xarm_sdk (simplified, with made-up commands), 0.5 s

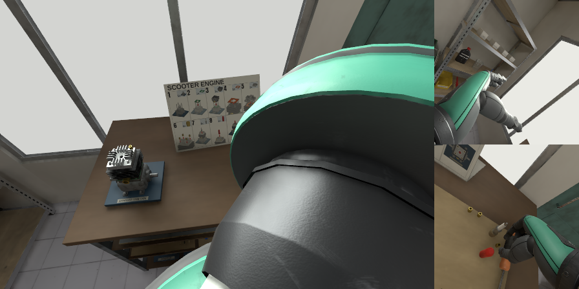R -13 -718 56, 0 -1 -100, 65 -76 1, 11, tips 15 29 125, 15 65 126, 6 44 74, -10 40 66, -22 39 59. L 402 387 520, 63 -77 -9, -78 -61 -14, 96, tips 15 12 123, 21 -106 124, 4 -106 125, -13 -107 122, -28 -104 102. Base. Head -54 48. Camera 47 -65 643, 39 -55 -74, -81 -58 0
right.set_servo_cartesian([-13.2, -718.2, 56.4, 179.3, 0.3, 40.2])
right.set_gripper_position(95)
right.move_thumb(14.8, 28.6, 124.8)
right.move_index(15.1, 65.0, 125.6)
right.move_middle(6.5, 43.6, 74.3)
right.move_ring(-9.7, 40.3, 65.7)
right.move_little(-21.5, 39.3, 59.3)
left.set_servo_cartesian([401.8, 387.1, 519.6, -123.5, -80.1, -107.8])
left.set_gripper_position(850)
left.move_thumb(15.0, 12.0, 123.1)
left.move_index(21.1, -105.6, 124.2)
left.move_middle(4.0, -106.2, 125.3)
left.move_ring(-12.6, -106.9, 121.5)
left.move_little(-28.1, -104.4, 102.2)
base.move(0.0, 0.0, 0.0)
head.move(-54.3, 47.5)

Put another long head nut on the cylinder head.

right.set_servo_cartesian([-12.2, -719.1, 50.3, 179.3, 0.4, 40.8])
right.set_gripper_position(96)
right.move_thumb(15.3, 29.3, 124.6)
right.move_index(14.9, 64.4, 125.5)
right.move_middle(6.4, 43.7, 73.6)
right.move_ring(-9.8, 40.3, 65.7)
right.move_little(-21.3, 39.3, 59.0)
left.set_servo_cartesian([401.7, 387.2, 519.6, -123.5, -80.1, -107.8])
